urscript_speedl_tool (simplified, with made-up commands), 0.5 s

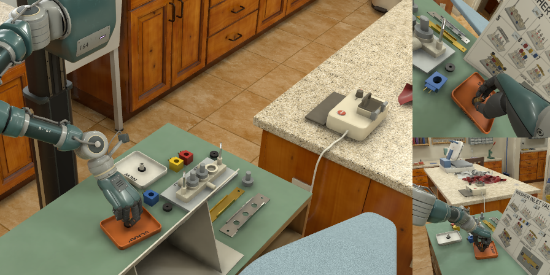R -143 1166 1210, 0 100 1, 80 1 -60, 7, tips 15 36 124, 23 60 125, 6 57 125, -10 42 60, -22 40 55. Base. Camera 2045, 3 59 80, 100 -5 0

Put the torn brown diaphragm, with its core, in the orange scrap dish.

speedl(in_tool([0.000, 0.000, 0.000, 0.00, 0.00, 0.00]), a=5)
rq_move(212)
set_thumb([0.002, -0.014, 0.002])
set_index([0.000, 0.009, 0.000])
set_middle([0.000, 0.015, 0.002])
set_ring([0.000, 0.000, 0.000])
set_little([0.000, 0.000, 0.000])
set_base([0.000, 0.000, 0.000])
